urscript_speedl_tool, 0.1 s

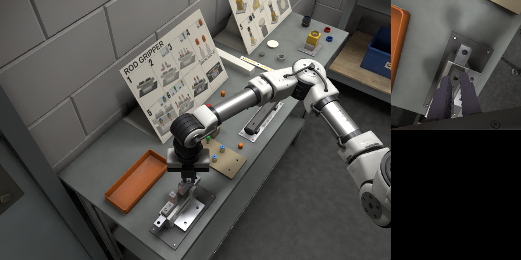R -17 858 499, 0 100 0, 100 0 0, 13. Base. Camera 1854, 0 78 62, 100 0 0

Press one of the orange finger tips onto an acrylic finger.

speedl(in_tool([0.035, 0.019, -0.142, 0.03, 0.13, -0.18]), a=5)
rq_move(224)
set_base([0.000, 0.000, 0.00])
